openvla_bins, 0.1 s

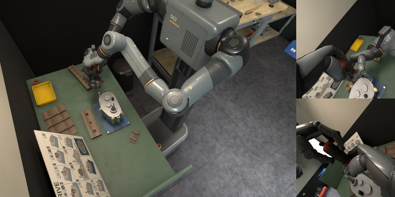R -249 -86 911, 76 58 -30, -64 59 -49, 5, tips 17 36 123, 24 58 124, 6 57 124, -14 58 121. L -262 -133 873, -10 56 82, 99 -4 14, 29, tips 17 -23 124, 25 -68 125, 6 -69 125, -13 -41 67. Base. Camera 1807, 10 -57 -82

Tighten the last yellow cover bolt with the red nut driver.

128 128 128 128 128 128 14 128 128 128 128 128 128 128 128 128 128 128 128 128 127 128 124 152 162 30 128 126 127 128 129 128 128 129 128 128 128 128 128 128 128
